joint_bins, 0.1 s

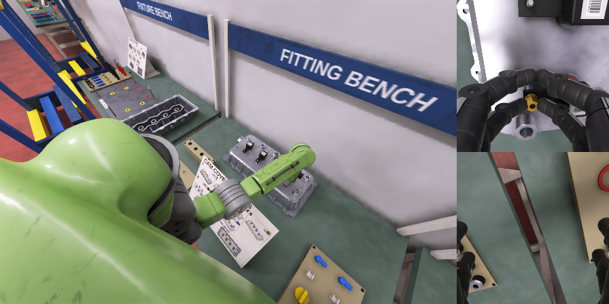R joints 77 -54 95 68 125 141 -17, 147 -494 167, 0 0 -100, 42 91 0, 126, tips 18 -74 147, 18 74 147, -18 74 147, -18 -74 147. L joints -20 -2 63 38 34 -111 -132, 551 30 99, 14 -2 -99, 98 -15 14, 0, tips 18 9 145, 18 -4 143, -18 -12 146, -18 12 147. Torso joints 841. Base. Head 38 53. Camera 90 44 806, 47 37 -80, 61 -79 0

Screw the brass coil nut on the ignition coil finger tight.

128 128 128 128 128 128 128 255 128 128 128 128 128 128 128 128 128 128 128 128 128 128 128 128 128 128 128 32 128 128 128 128 128 128 128 127 128 128 129 128 128 128 128 128 128 128
